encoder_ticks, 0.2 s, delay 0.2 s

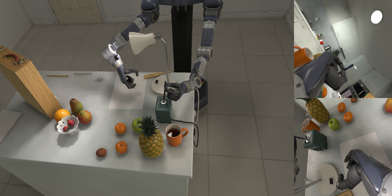R joints 40 79 -50 54 87 -89 56, 627 -223 998, -18 84 -52, 77 -21 -60, 27, tips 16 18 107, 16 76 108, 6 43 74, -10 40 66, -21 39 60. L joints -9 68 -7 23 -35 35 144, 787 -43 1115, 19 -89 42, -94 -29 -18, 0, tips 17 -36 106, 19 -52 108, 7 -45 63, -10 -43 56, -22 -42 51. Torso joints 483. Camera 1545 95 1955, -62 -19 -76, -15 98 -13
2503,2951,1475,2667,3040,1033,2684,27,16,18,107,16,76,108,6,43,74,-10,40,66,-21,39,60,1940,2825,1973,2305,1652,2443,3684,0,17,-36,106,19,-52,108,7,-45,63,-10,-43,56,-22,-42,51,483

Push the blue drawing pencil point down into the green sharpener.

2503,2952,1475,2667,3040,1033,2684,27,16,18,107,16,75,108,6,43,74,-10,40,66,-21,39,60,1965,2849,1868,2306,1584,2376,3805,0,18,-48,101,22,-41,100,7,-45,63,-11,-43,56,-22,-42,51,483
